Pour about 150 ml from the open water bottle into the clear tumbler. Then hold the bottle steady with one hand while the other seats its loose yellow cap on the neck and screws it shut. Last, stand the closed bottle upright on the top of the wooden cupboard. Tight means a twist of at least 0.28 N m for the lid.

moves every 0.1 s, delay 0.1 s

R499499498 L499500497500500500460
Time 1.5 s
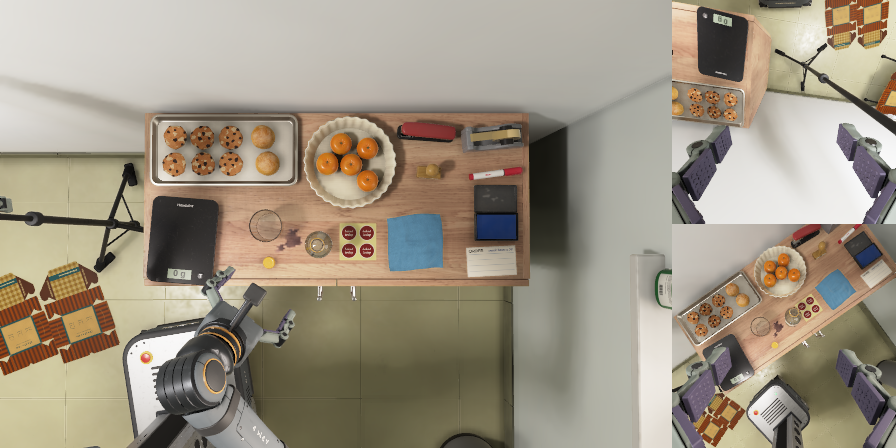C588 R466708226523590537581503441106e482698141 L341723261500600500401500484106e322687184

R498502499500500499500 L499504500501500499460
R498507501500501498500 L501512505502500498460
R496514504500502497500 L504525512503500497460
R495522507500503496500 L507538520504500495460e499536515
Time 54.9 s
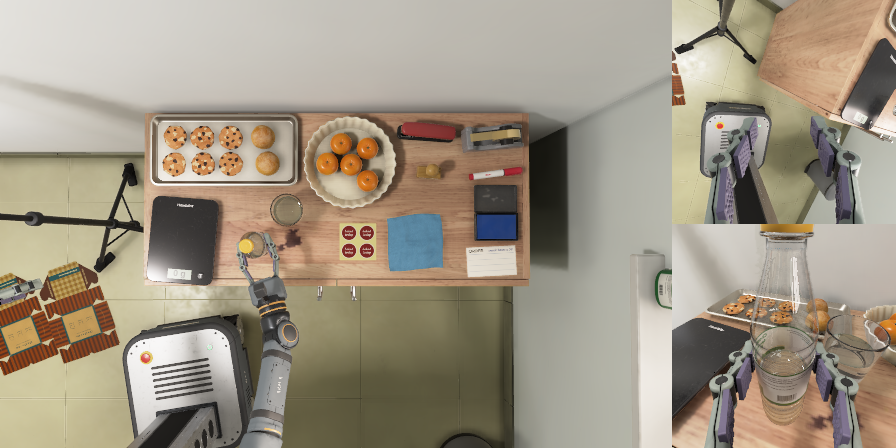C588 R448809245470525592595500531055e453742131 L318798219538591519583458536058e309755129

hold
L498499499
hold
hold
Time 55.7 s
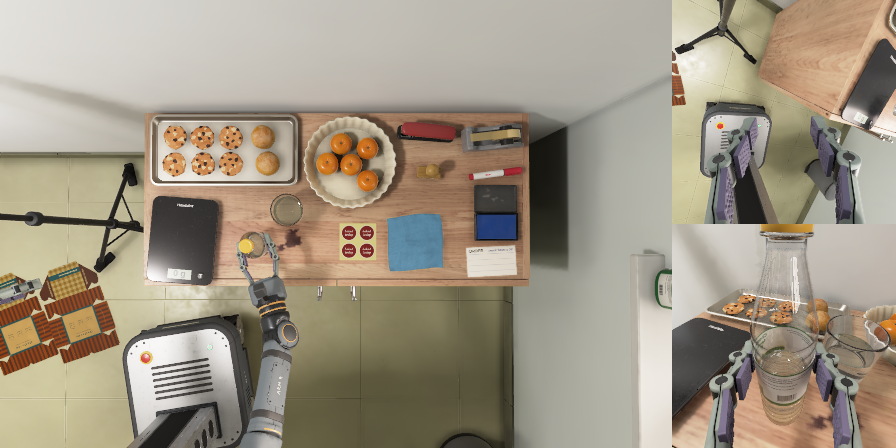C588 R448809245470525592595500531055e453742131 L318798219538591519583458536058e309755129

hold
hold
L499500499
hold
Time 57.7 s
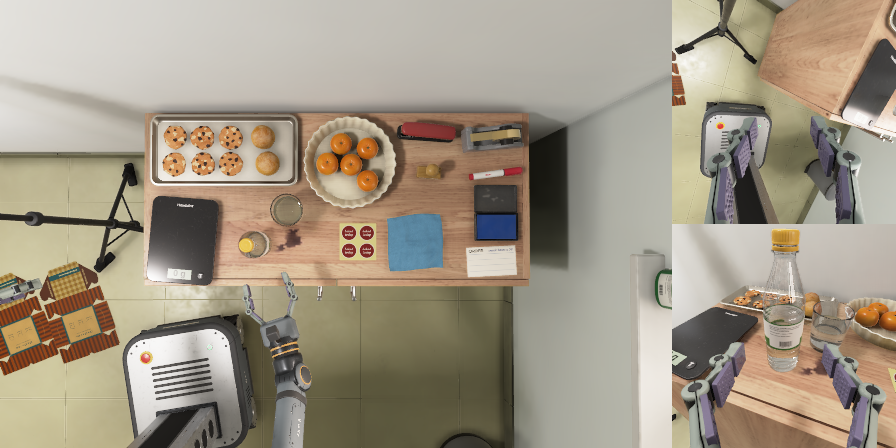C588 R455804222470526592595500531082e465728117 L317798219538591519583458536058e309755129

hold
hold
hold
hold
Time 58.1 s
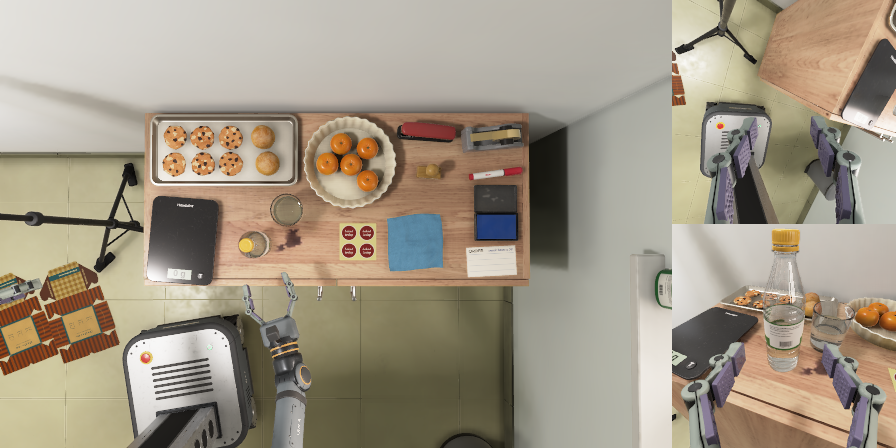C588 R455804222470526592595500531082e465728117 L317798219538591519583458536058e309755129

hold
hold
hold
hold
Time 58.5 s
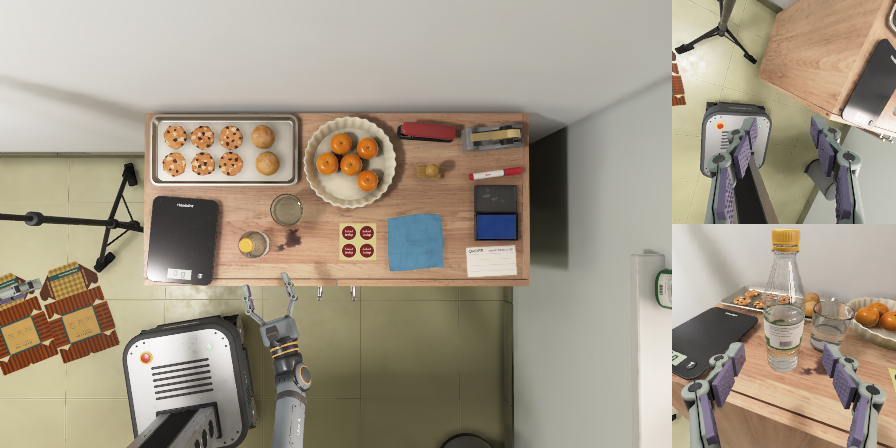C588 R455804222470526592595500531082e465729117 L317798219538591519583458536058e309755129

hold
hold
hold
hold
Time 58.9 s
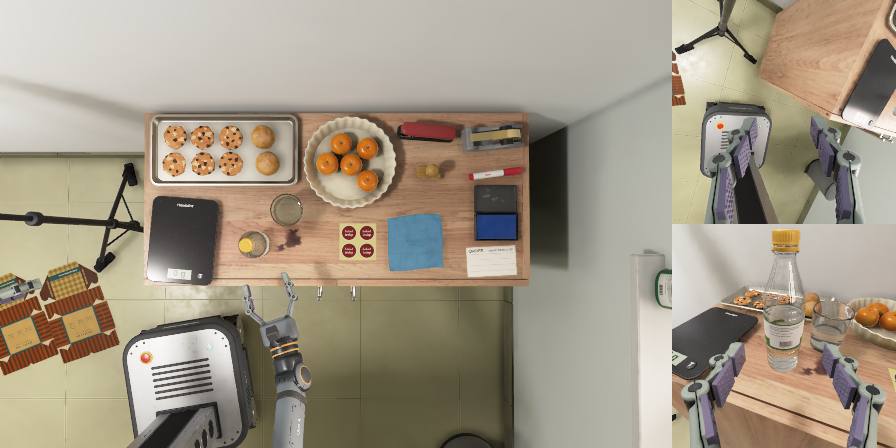C588 R455804222470526592595500531082e465729117 L317798219538591519583458536058e309755129

done
